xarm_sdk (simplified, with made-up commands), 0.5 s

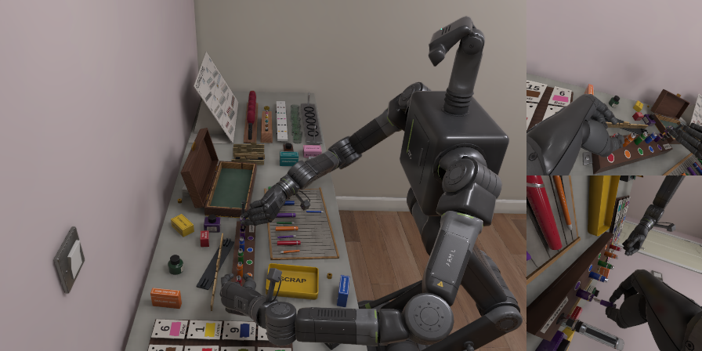R 551 27 112, 91 1 -40, -1 100 1, 1, tips 15 36 124, 16 58 126, 7 45 63, -10 43 56, -22 42 51. L 557 260 107, 1 -93 -37, -100 -1 -2, 12, tips 15 -28 125, 15 -66 125, 6 -43 74, -10 -41 66, -21 -39 60. Base. Camera 493 1087 980, 0 -83 -56, -100 -2 2
right.set_servo_cartesian([551.4, 26.7, 111.9, 178.3, 66.1, 179.0])
right.set_gripper_position(10)
right.move_thumb(15.2, 35.5, 124.3)
right.move_index(16.1, 58.4, 125.8)
right.move_middle(6.6, 44.9, 62.5)
right.move_ring(-10.2, 42.8, 56.2)
right.move_little(-22.0, 42.3, 50.9)
left.set_servo_cartesian([557.5, 259.6, 107.2, -176.9, -68.1, -92.5])
left.set_gripper_position(103)
left.move_thumb(14.7, -28.1, 124.5)
left.move_index(15.0, -65.9, 125.1)
left.move_middle(6.2, -43.4, 74.2)
left.move_ring(-9.9, -40.6, 66.0)
left.move_little(-21.4, -39.1, 59.9)
base.move(0.0, 0.0, 0.0)

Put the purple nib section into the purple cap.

right.set_servo_cartesian([551.8, 26.6, 79.6, 178.4, 66.2, 179.0])
right.set_gripper_position(0)
right.move_thumb(17.4, 52.5, 118.3)
right.move_index(18.8, 42.2, 119.6)
right.move_middle(6.5, 44.3, 63.0)
right.move_ring(-10.4, 43.1, 56.2)
right.move_little(-21.7, 42.3, 50.8)
left.set_servo_cartesian([557.4, 259.5, 107.2, -176.9, -68.1, -92.5])
left.set_gripper_position(100)
left.move_thumb(14.5, -28.2, 124.5)
left.move_index(14.8, -65.8, 125.0)
left.move_middle(6.6, -43.6, 74.7)
left.move_ring(-9.9, -40.6, 66.1)
left.move_little(-20.7, -38.9, 59.1)
base.move(-0.1, 0.0, 0.0)
